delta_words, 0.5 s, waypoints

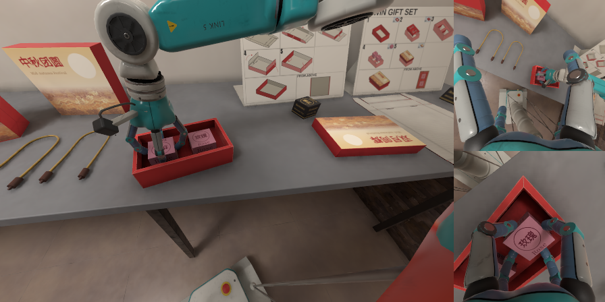R -152 246 251, -12 99 -4, -34 0 94, 55, tips 0 -34 122, 34 0 123, 0 34 123, -35 0 123. L -329 -85 109, 3 80 60, 13 -59 79, 126, tips 0 72 123, 96 0 108, 0 -73 123, -95 0 110. Base. Head -29 46. Camera 293, 0 72 70, 100 0 0

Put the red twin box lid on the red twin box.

R right 35 up 46 away 5 tipnear 1 cw 7 tipright 1 open 45t500473501i526500500m500526500r475500500 L right 0t500501500i500500500m500500500r498500498 B500500500 E501499
